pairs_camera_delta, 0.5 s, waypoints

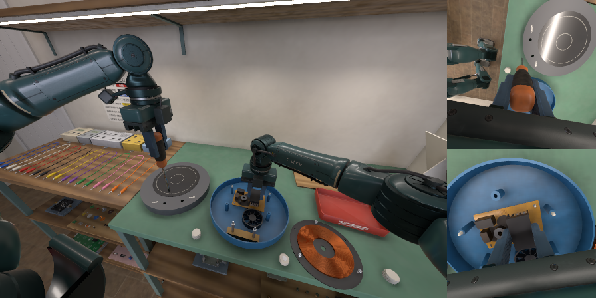R 120 170 560, 0 86 51, 96 15 -24, 34. L -170 0 393, 0 86 51, 25 -49 83, 29. Base. Camera 487, 0 -86 -51

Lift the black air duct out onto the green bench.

R: position x=+2 y=-32 z=-19 rotation rx=+0.0 ry=+0.0 rz=-0.1 grip=-34 | L: position x=+0 y=+0 z=+0 grip=-29 | base forward=+0 left=+0 turn_left=+0.0
